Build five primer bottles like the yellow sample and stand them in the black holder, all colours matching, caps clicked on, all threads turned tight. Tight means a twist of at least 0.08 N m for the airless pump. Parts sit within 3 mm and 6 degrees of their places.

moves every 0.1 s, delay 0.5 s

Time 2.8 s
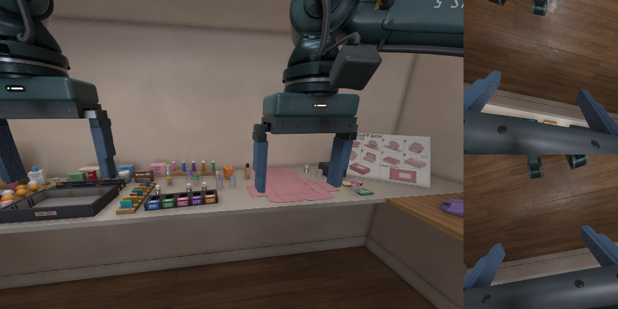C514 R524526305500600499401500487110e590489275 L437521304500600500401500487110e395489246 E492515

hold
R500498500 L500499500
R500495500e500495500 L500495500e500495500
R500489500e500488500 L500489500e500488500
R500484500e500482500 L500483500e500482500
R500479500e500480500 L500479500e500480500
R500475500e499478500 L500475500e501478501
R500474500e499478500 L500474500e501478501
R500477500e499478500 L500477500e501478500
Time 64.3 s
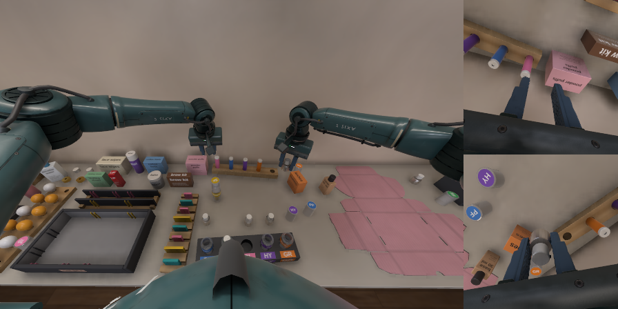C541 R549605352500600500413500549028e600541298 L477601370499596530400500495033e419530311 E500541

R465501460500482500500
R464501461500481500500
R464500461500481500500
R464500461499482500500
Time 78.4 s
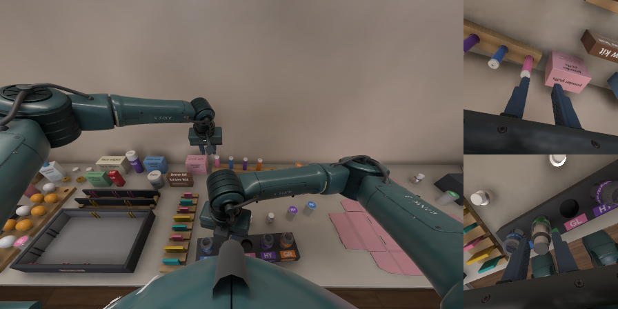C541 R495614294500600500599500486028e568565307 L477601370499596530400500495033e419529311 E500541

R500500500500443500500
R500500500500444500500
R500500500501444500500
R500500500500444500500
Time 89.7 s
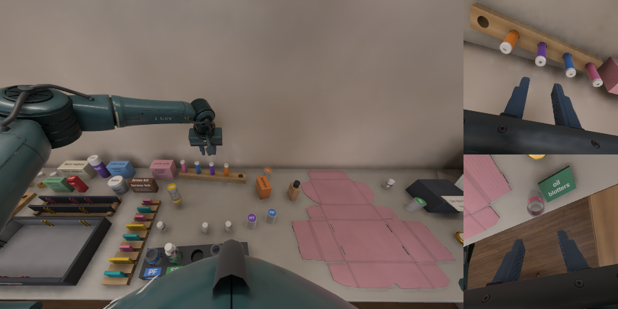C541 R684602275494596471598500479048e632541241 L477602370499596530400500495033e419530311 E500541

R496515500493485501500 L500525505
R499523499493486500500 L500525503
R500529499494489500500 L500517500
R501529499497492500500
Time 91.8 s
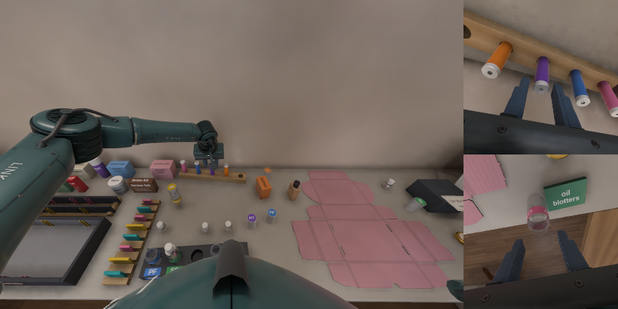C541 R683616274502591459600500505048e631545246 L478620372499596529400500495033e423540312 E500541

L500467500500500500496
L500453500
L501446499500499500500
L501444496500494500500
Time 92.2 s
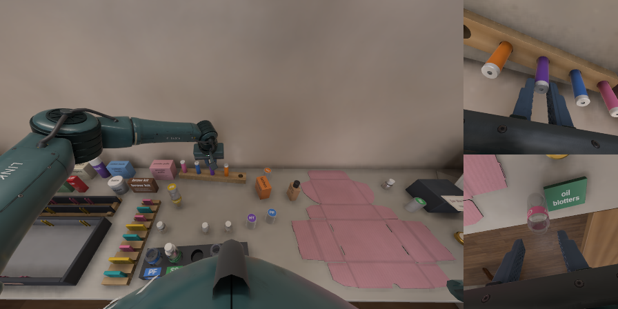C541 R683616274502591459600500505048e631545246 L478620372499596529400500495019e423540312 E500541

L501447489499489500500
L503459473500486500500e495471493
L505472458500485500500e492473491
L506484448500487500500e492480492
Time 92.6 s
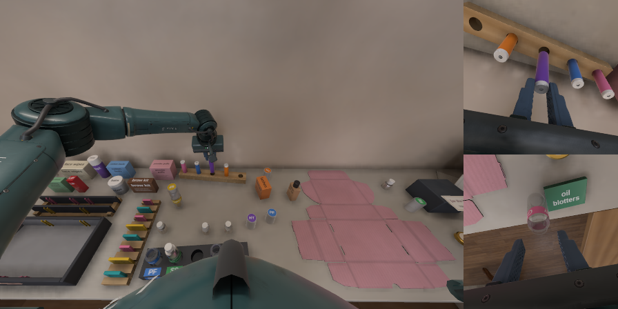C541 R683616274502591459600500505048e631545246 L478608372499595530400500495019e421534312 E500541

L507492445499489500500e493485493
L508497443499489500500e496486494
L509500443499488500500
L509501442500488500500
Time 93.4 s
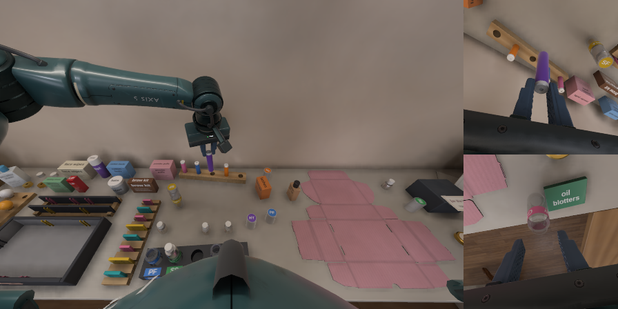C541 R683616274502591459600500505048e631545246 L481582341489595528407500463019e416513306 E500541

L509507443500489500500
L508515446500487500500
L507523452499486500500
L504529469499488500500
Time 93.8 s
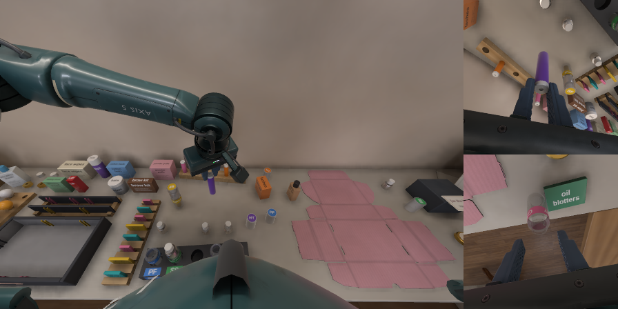C541 R683616274502591459600500505048e631545246 L484582317485596525415500448019e420509305 E500541

L502530486499491499500
L501520496500495499500
L500508499
L500501500500500500500
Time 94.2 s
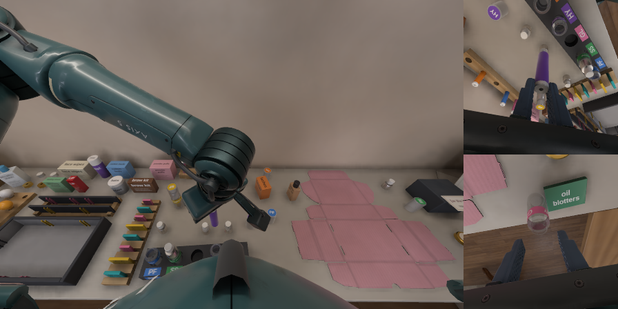C541 R683616274502591459600500505048e631545246 L486585296481595524423501436019e430506306 E500541

hold
R500503500
R500517500 L499502502500500501500
R501532499 L497505504499500502500
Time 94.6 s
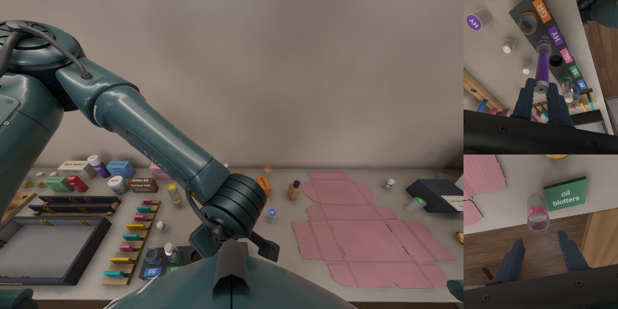C541 R683616274502591459600499505048e631545245 L487596288478596520433500426019e439512309 E500541

R501533500 L498507504e502501500
R500524500 L499507502
R500512500 L500506500
R500504499 L500506499
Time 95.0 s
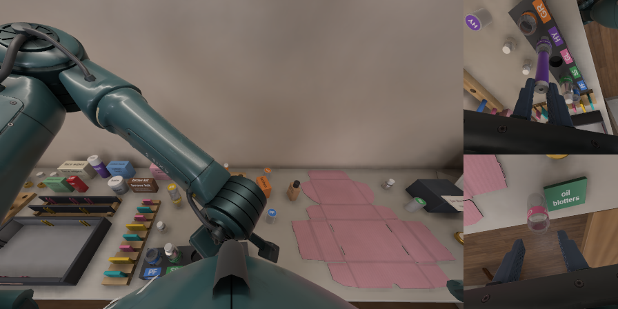C541 R684617274502591459600499505048e631546247 L487596288478596520433500426019e439512309 E500541

L500504500
R500500500 L500502500
hold
hold
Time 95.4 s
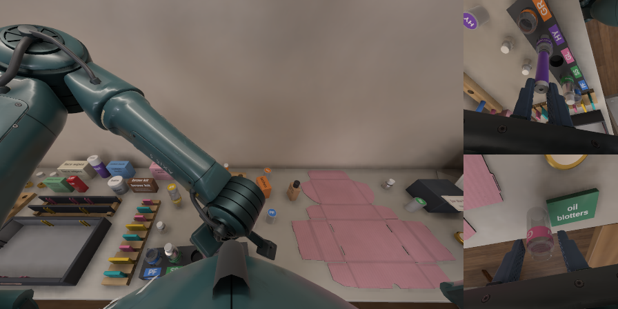C541 R684628274502591459600500504048e630551250 L486598289476595519433498426019e439513309 E500541

L500514500
L500528500
L500536500501500500500
L500534500
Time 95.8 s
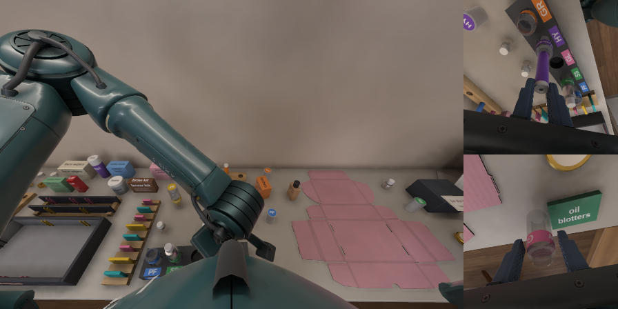C541 R684629274502591459600499505048e629551251 L486600289476595519433498426019e440514310 E500541

L500526500
L500516500
L500508500
hold
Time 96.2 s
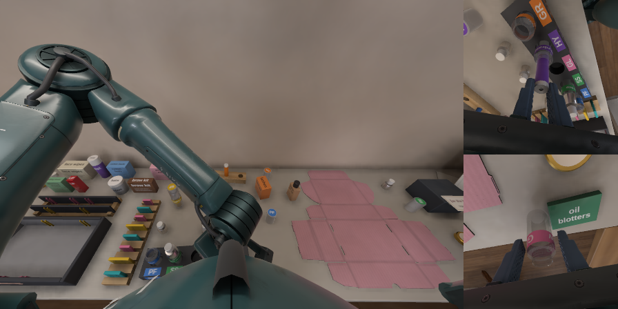C541 R684629274502591459600499505048e629551251 L486610289476595519433498426019e443520312 E500541

hold
R500500500500500500483 L500501500500500500510
L500501500500500500509
hold
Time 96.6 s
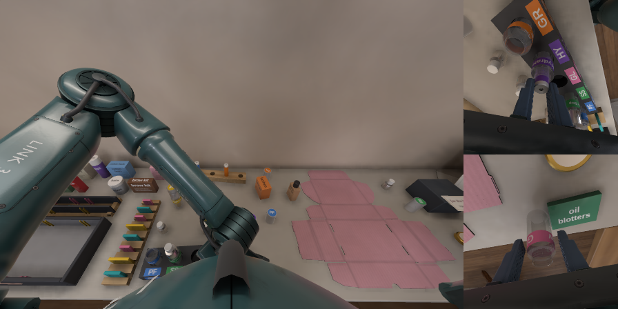C541 R684629274502591459600499505048e629551251 L486618289477595519433499426019e446525313 E500541

hold
R500497500 L500497500
R500483500 L499484501499500499500
R500466500 L496470504497500498500
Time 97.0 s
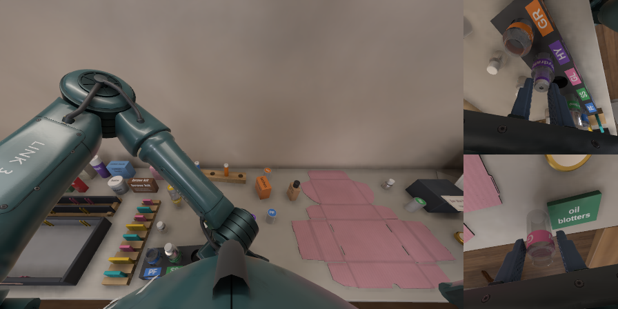C541 R684629274502591459600499505036e629551251 L486618289477595520433499426028e446526313 E500541

R500452500 L486466514496500496500
R499445500 L475469525496500494500
R496445500 L467479534496500494500
R490448500 L463489538496500496500
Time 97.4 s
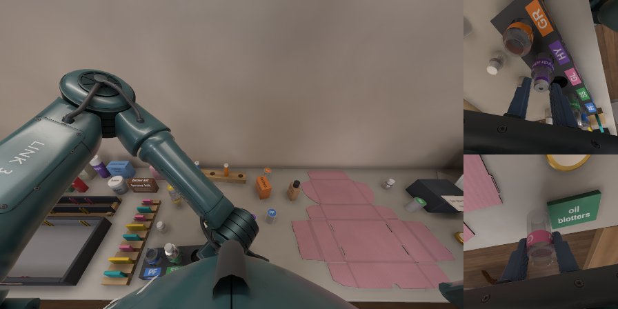C541 R684628274502591459600500505034e629551250 L486617289477595519433499426028e446525313 E500541

R475457501 L461496541496500497500
R459470502 L461499540497500496500e451503477
R448482502499500501500 L461500540497500496500
R444491502 L461500539497500496500
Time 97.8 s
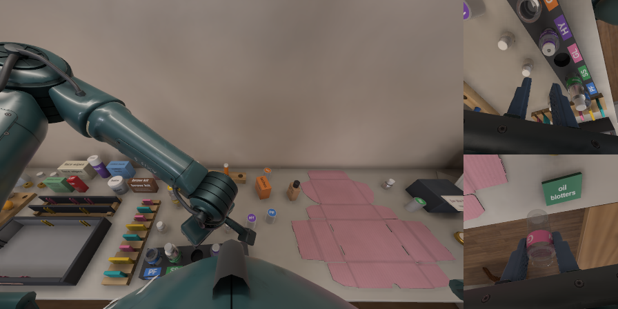C541 R683605274502591460600499505034e632542242 L478603298484598514433499426028e421516308 E500541

R443497503e498493481 L461501540496500496500
R441500503e499498488 L461501540496500496500
R442501503 L462500540497500496500
R442502503 L463500538497500497500
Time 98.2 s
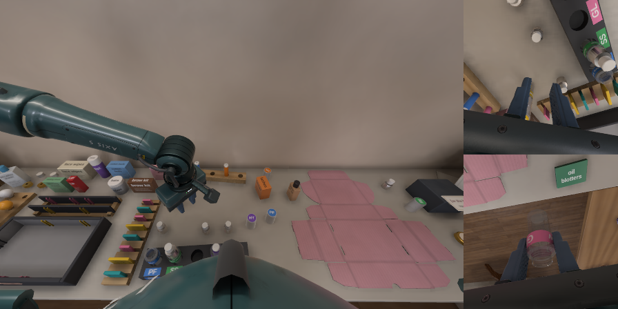C541 R671592275503591460600499505034e632536234 L464602313489599509433500426028e404517301 E500541

R442502503 L467500534498500497500
R442502503 L475500526498501497500
R442501503 L486501514
R441501503 L495500505500500500500
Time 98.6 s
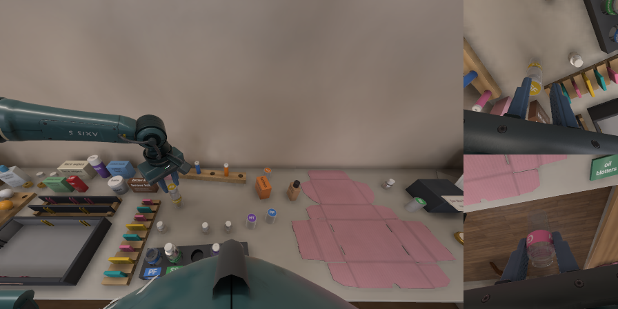C541 R645590277503591459600499505034e631533225 L446602333496600503433500426028e389522292 E500541

R442501503
R441501504
R442501504
R442501503
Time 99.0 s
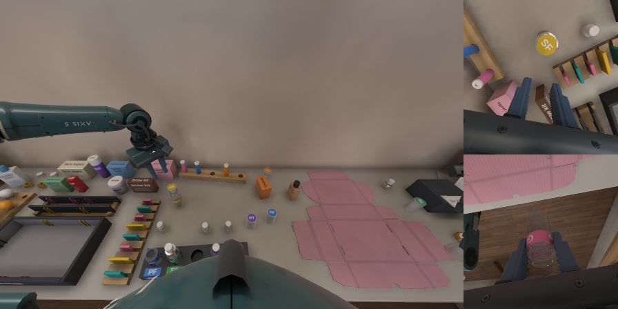C541 R621590278503591459600499505034e631533227 L436602344501600499433500426028e387525291 E500541

R443501503
R442501503
R442500503e488519550
R443500503e481516554
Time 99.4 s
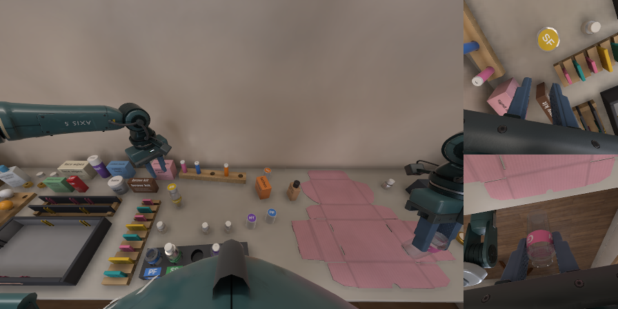C541 R597590280503591459600499505034e632538237 L436602344500600500433500426028e387525291 E500541

R443500503
R443500503e471512555
R443500503e466506554
R444500503e461505551
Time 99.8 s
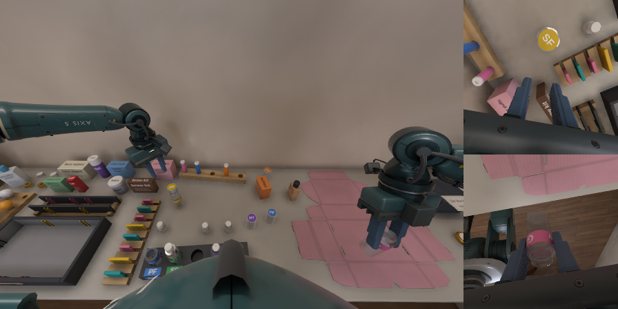C541 R573591281503591459600499505034e629546256 L436602344500600500433500426028e387525291 E500541

R443500503e456505548
R443500503e454497544
R443500503e450494540
R443500503e448497534
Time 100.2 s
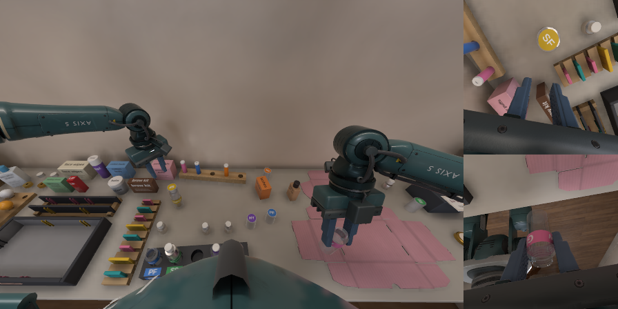C541 R549591283503591459600500505034e617551279 L436602344500600500433500426028e387525291 E500541

R443500503
R443500503
R443500504
R443501503
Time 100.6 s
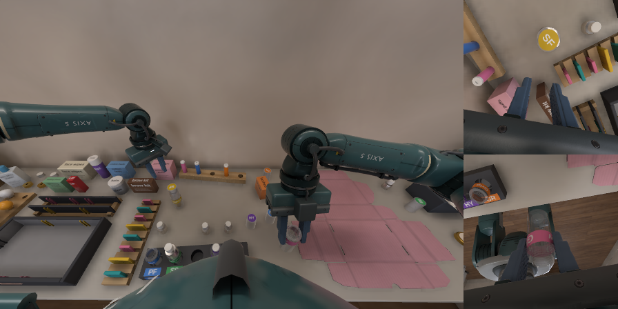C541 R525591284503591459600499505034e598550299 L436602344500600500433500426028e387525291 E500541

R444504503
R445508503
R450518504
R458530503
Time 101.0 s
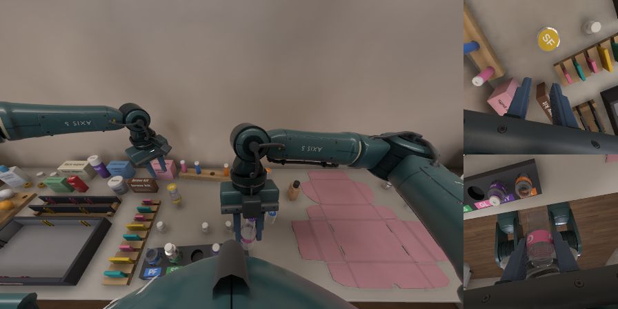C541 R501591286503591459600499505034e574551310 L436602344500600500433500426028e387525291 E500541

R475543503
R491551502
R500547502
R501536501
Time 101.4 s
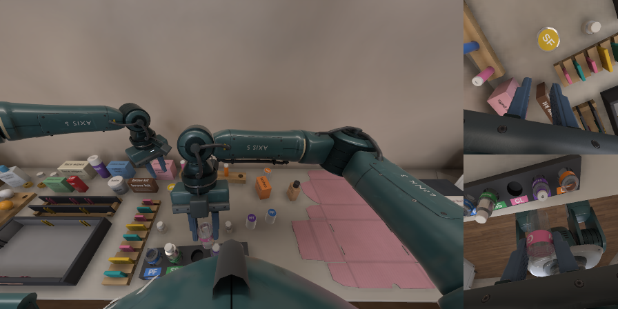C541 R478595287503591459600499505034e552552312 L436602344500600500433500426028e387525291 E500541

R500519501
R500507500
hold
R501500500
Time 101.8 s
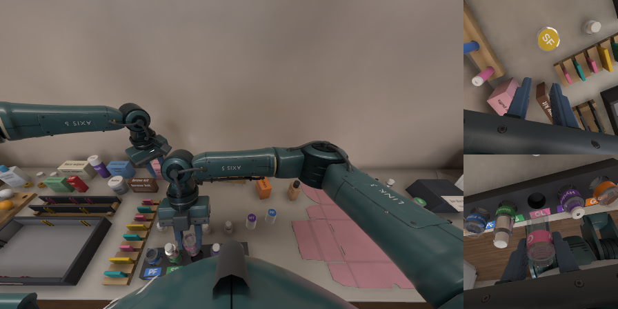C541 R472613287502591459600499505034e545560309 L436602344500600500433500426028e387525291 E500541

hold
hold
R501501499
R502503497
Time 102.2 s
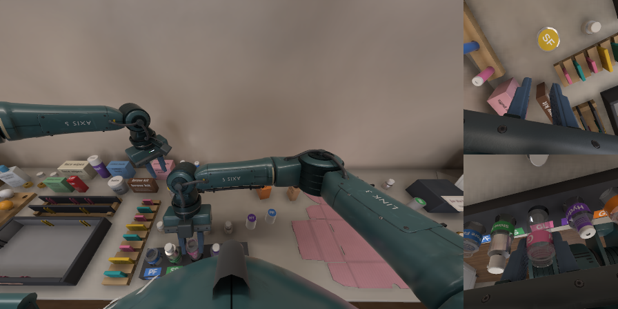C541 R472619287502591459600500505034e545563309 L436602344500600500433500426028e387525291 E500541

R501505497
R500507499
R500511500
R500516500
R500518500
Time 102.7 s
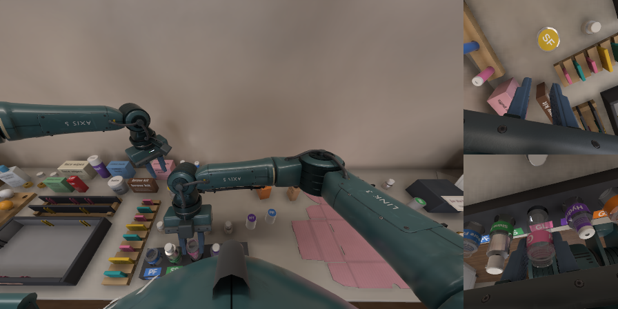C541 R472619287502591459600500505034e546563309 L436602344500600500433500426028e387525291 E500541

R500517500
R500511500
hold
hold
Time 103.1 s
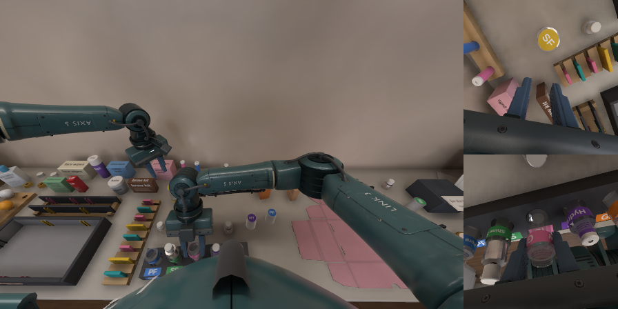C541 R472624287502591459600500505034e546565308 L436602344500600500433500426028e387525291 E500541

R500500500500500500508
hold
hold
hold
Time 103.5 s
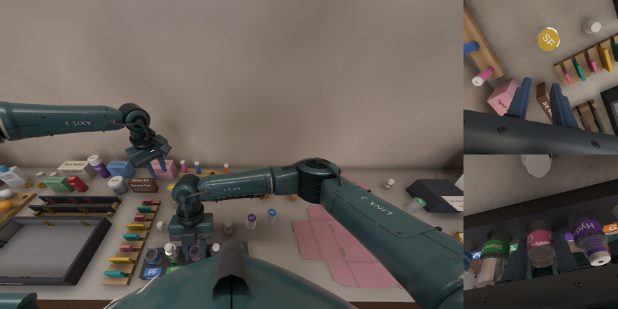C541 R472628287502591459600500505034e545567307 L436602344500600500433500426028e387525291 E500541

R500497500
R500483500
R500466500
R500453500500499500500
R503450500500497500500 L502500501500501500500
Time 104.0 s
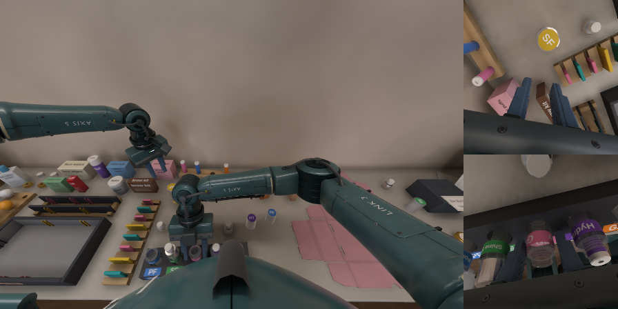C541 R472628287502591459600500505042e545567307 L436602344500600500433500426028e387525291 E500541

R516460503500491500500 L513500506501505501500
R531473506500485500500 L526500512502509503500
R545485510500483500500 L536500517504512504500e529496523
R554491511501485500506 L541500519504514504500e534495524
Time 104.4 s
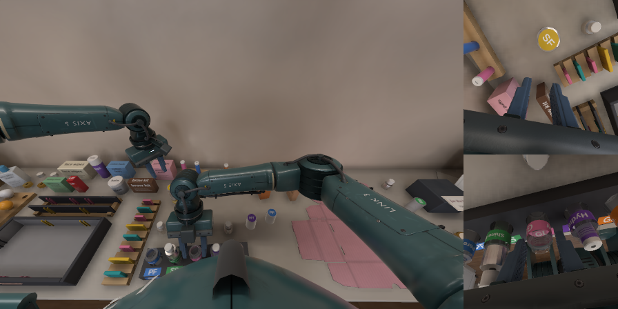C541 R472619287502591459600500505042e546561309 L436602344500600500433500426028e387525291 E500541

R558496512501486499500 L543499520505516503500e536497523
R558499512501487499500 L545499521505516503505e537499521
R559500512500486500500e547485493 L545500521505515503500
R558500512500485500500e548483490 L545500521505514503500
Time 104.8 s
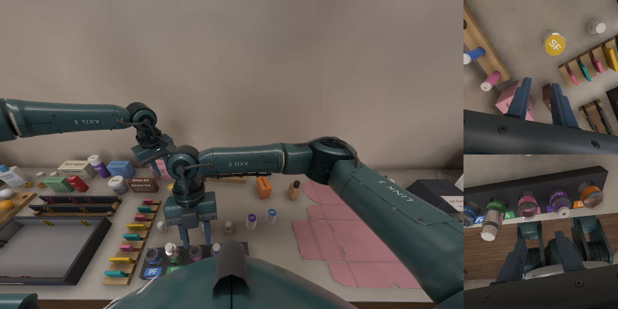C541 R481604288508592461598500520042e554554312 L443602347498600502427500432028e394524298 E500541

R558500513501485500500 L546500521505514502500
R558500513501485500500e544484483 L547501521505514502500
R558500512501485500500e542480480 L545505520506514502500
R558500512500484500500e542485476 L541507519506515501500
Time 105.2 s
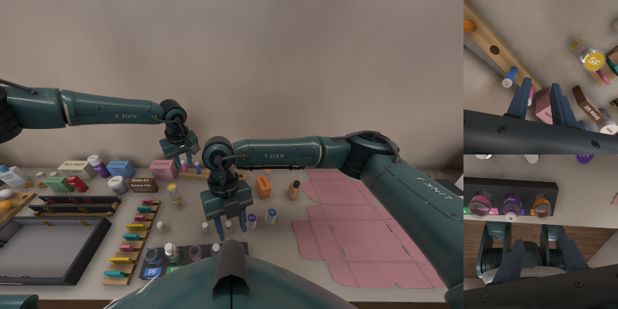C541 R505602293515592464592500539048e574550310 L461602356494599510413500450033e410524307 E500541

R557500512500484500500e542491472 L531511515506515501500
R557500513501485500500 L522514511506515501500
R558500513501485500500 L513518507505512501500
R557500513501484500500 L506519503504508500500
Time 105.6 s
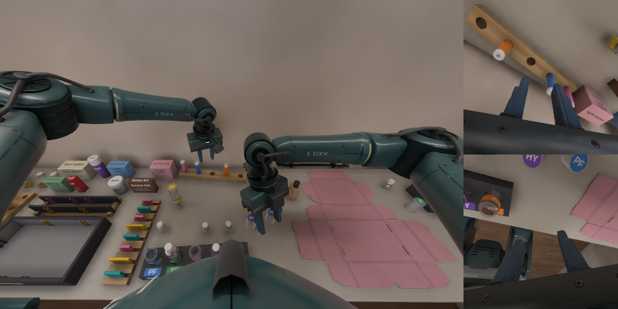C541 R530602298522593469581500558048e594543302 L481602364494598518405499469033e428526312 E500541

R558500513500484500500 L501514501502504500500
R558500513500484500500
R557500513501484500500
R557500513501484500500
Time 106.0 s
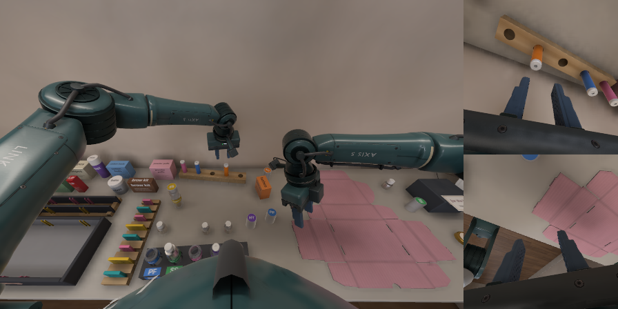C541 R554602303527593476567500575048e611540289 L493607369497596527401500490033e437531314 E500541

R557499513500484501500e518497463
R556500513500485501500e514497466
R557500514501485500500
R556500513501484500500
